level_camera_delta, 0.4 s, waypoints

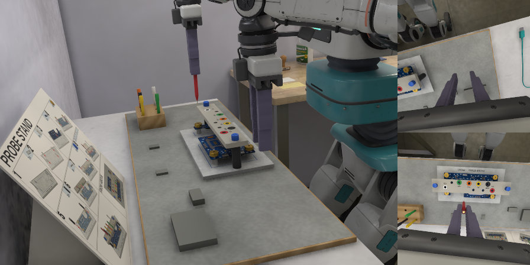R -31 221 1070, 0 100 1, 11 1 -99, 11. L 95 296 719, 0 100 0, 11 0 -99, 34. Base. Camera 461, -3 35 94, 100 9 0

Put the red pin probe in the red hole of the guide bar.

R555509400499500500489 L500500500 B500500500
